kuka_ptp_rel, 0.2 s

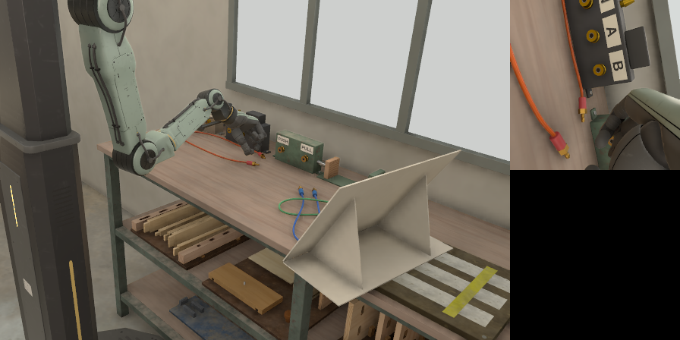R joints -11 6 106 -23 -67 -22, 640 8 57, 21 -55 -81, 94 35 0, 14, tips 23 33 129, 23 79 130, 8 53 90, -14 48 80. Torso joints 673. Base. Camera -524 -1090 694, 66 63 -40, 70 -71 5

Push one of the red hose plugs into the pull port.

PTP_REL {A1 0.00, A2 0.07, A3 0.26, A4 0.06, A5 -0.30, A6 -0.14}
SET_torso({t1 -17.8})
